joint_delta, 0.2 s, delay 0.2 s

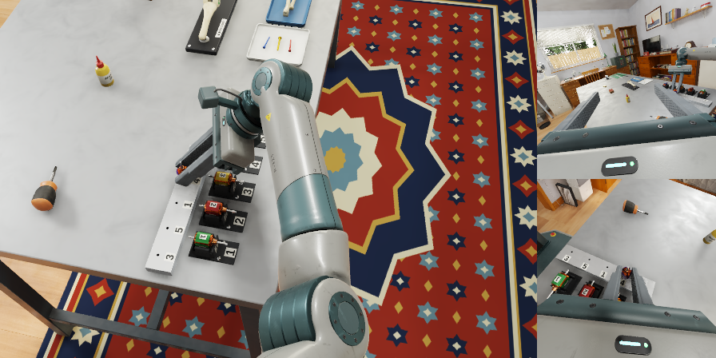R joints 62 20 -43 54 -92 93 -80, 733 -108 841, -15 65 -75, 97 23 1, 22. L joints 8 39 15 128 -106 50 -19, 611 313 1059, 82 -57 -7, -57 -82 -8, 128. Torso joints 661. Camera 268 -357 1585, 53 11 -84, 16 -99 -3

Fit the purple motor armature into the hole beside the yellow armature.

R501500499500500501502528
